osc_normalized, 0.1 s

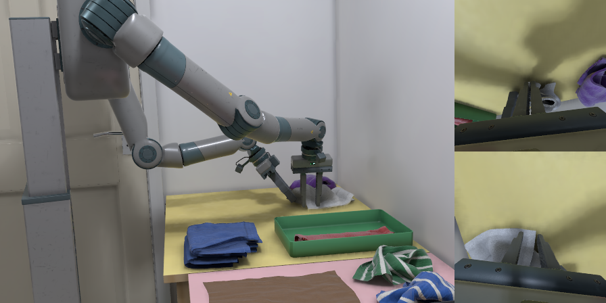R 710 6 782, 5 18 -98, -97 26 0, 36. L 676 78 786, 55 -26 -79, 44 90 0, 5. Base. Camera -43 -1545 1267, 29 94 -17, 95 -30 -5

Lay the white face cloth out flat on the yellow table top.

[0.001, -0.003, -0.006, 0.000, 0.000, 0.000, 0.44, 0.000, 0.000, 0.000, 0.000, 0.000, 0.000, 0.90, 0.000, 0.000, 0.000]
